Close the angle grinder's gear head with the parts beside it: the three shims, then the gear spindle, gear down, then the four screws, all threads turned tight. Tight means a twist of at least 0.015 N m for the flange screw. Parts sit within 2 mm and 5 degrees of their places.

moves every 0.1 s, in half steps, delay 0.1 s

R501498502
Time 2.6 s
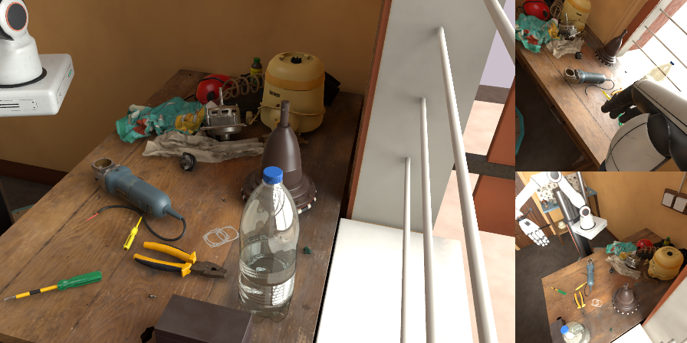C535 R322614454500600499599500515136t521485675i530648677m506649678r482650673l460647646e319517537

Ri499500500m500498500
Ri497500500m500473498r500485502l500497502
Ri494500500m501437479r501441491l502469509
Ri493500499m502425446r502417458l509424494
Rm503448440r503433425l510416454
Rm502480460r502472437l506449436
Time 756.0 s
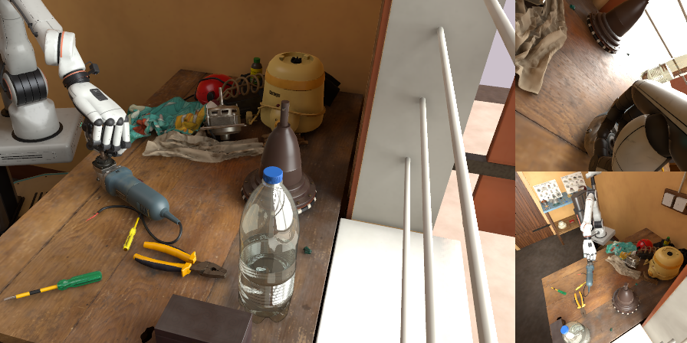C535 R406671512489596474592500461000t525556655i527578657m509562594r486558584l470558576e316584613

R500498500m500500496r499501497l500501497
Rt500504498i500496498m500500498
R500498500500498500500t500501499i500499499m500500501r500500501l500500501
R500498502500492500500t500499500i500501500m500500503r501499502
R500500502500478500500t500499500i500502500
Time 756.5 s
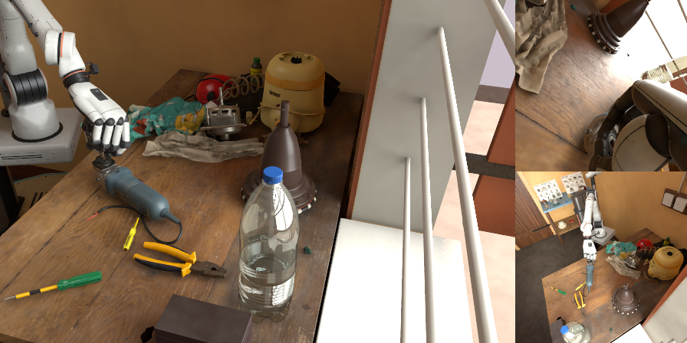C535 R406671512489596473593500464000t524556655i526578656m509562593r486558583l469559575e316584613

R498500501500464500500t500498500i500502500r500500501
R498500501500458500500m500500503r500499503l501498504
R498498501502454499500r500498504l500499504
R498500501502450499500t500499500m500500503r500498504l500500504
R498500500502444499500m500500503r499500503l500500502
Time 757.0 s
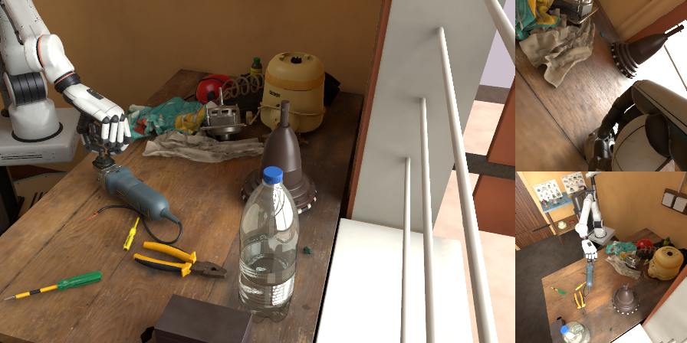C535 R406671512501595470600500503000t524554655i526580657m509562597r487556587l469558579e318585609

R498500500502438499500m500500503r500500503l500500502
R496500499502444499500m500500503r500500503l500500502
R498500500504468501500m500500503r500500503l500500502
Ri499500500m499500503
Rm499500503r499501503l501498503
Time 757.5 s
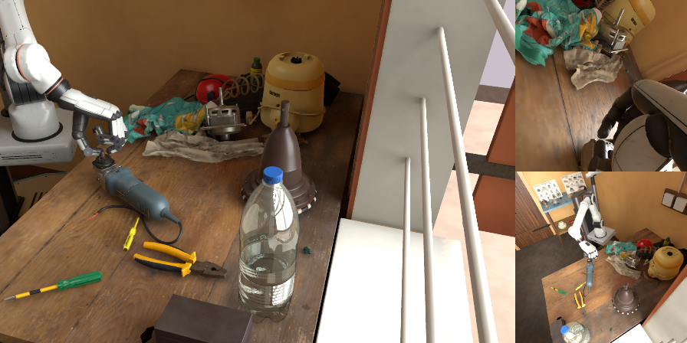C535 R407671512512596473592500540000t524553654i526580657m509562602r486556592l469558582e322587599

Rm500500503r500501502l501499501
Rt500504500i501496500m500500503r500501501l501498502
R500500502500502500500t500505500i501495500
R500500502500514500500i501495500
R501500502500540500500t500499500i500499500
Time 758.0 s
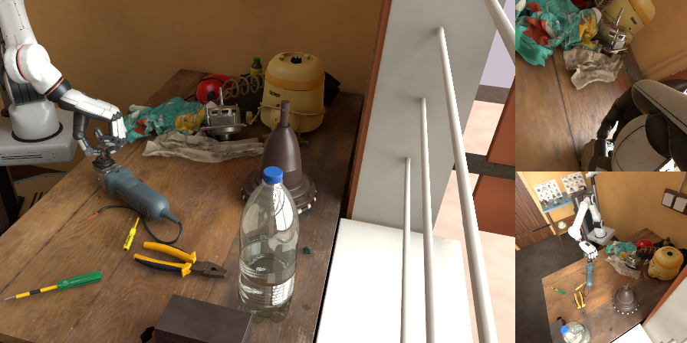C535 R407671512510596473594500535000t525556655i527578658m509561605r486557594l470555585e322587600

R501500502498558500500t500502498i500497498m500500499r500501499l500500499
R501500502498558500500t501504497i501495497m500500496r500500496l501500496
R500498502498552500500t501506497i501495497m500500495r500500496
R501498502498548500500m500500495r500500496l501501496
R501498502496544501500i500494497m500500495r500500496l501501496
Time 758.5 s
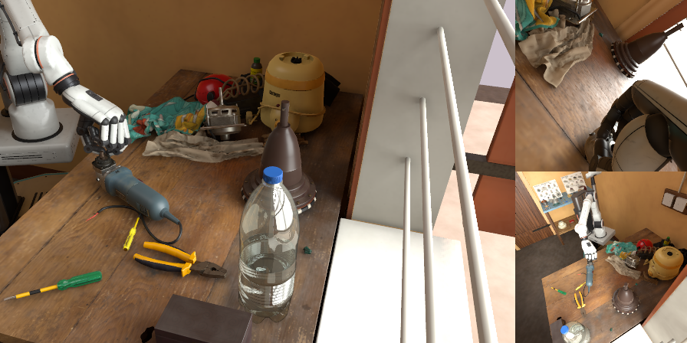C535 R406672512495596473599500485000t524556654i527577657m509561600r486557589l470556581e317585610

R501496502496542501500m500500496r500500496
R502496500498536500500i501495497m500500496r500501496l500501497
R502496500498520500500m500500496r499501496l500501497
Rm500500496r499501496l500501497
Rm500501496r499501496l500501497
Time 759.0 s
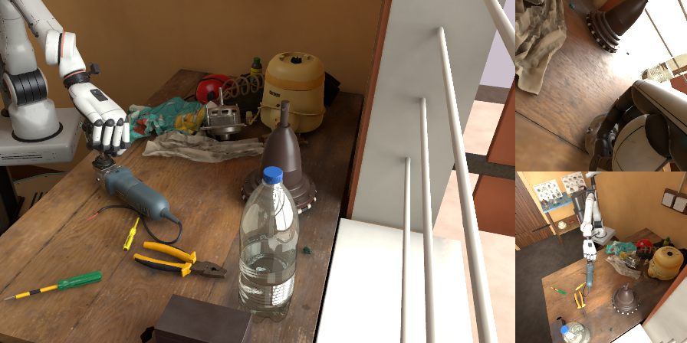C535 R406672512488596474592500460000t524556654i527576657m509562593r486558583l470557575e316584613

hold
R500496500498498500500t501504498i500497498r500501499
Rt500501500i500499500m500499501r500500501l500500501
R500496500500492500500t500499500i500501500m500499502r500499502
R500496502500476500500t500498500i500502500
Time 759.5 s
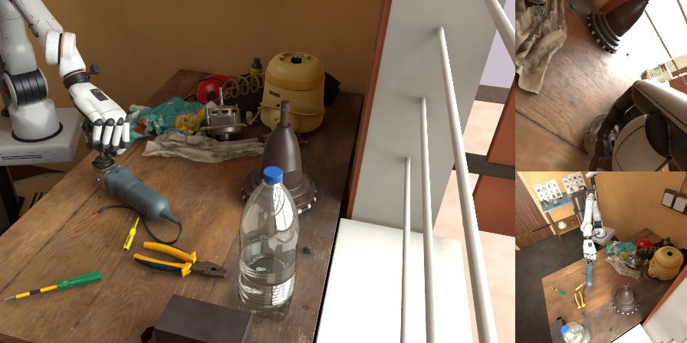C535 R406671512489596473593500463000t524555655i526577657m509562591r486558582l469558574e316584613

R498498501500464500500t500498500i500502500
R498500501502458500500i500503500m500500503r500500502l501499502
R498502501502454500500r500498504l501497504
R498502501502452499500m500500509r500501506l501497505
R496500499502446499500t501500500m500500509r500501506l501498504
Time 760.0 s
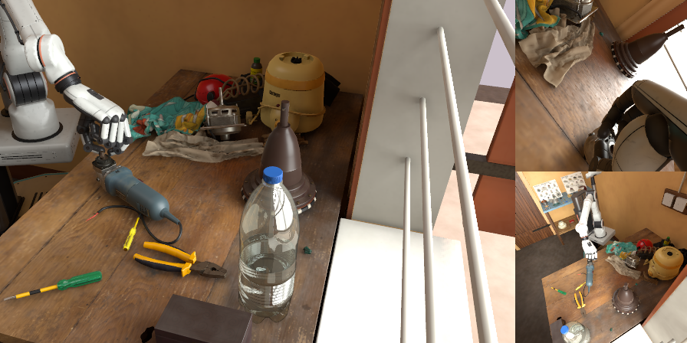C535 R407671512500595470600501503000t524554655i526580657m509561597r486556587l469555578e318585609

R496500499504440499500m500500504r500501505
R498502500504452499500i499500500m500500503l501500503
R498502500502476499500m500500503r500500503
R500500502502494500500
Rl500501502
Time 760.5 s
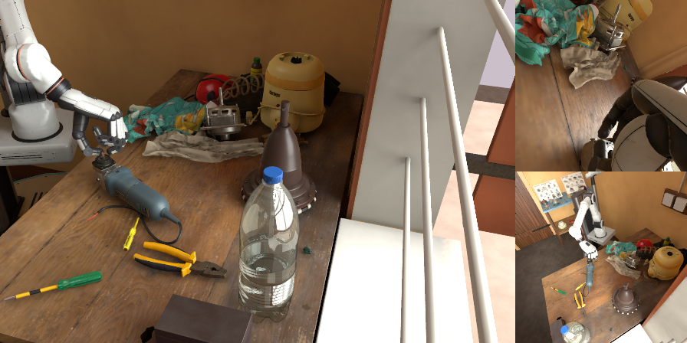C535 R407671512511595472593500536000t525554655i526581657m509561605r486557593l470555583e321587600

Rr500500501
Rt500505500i501495500
R500500502500502500500
R500500502500518500500t500504500i501494500
R501500502500544500500t500500499i500498499
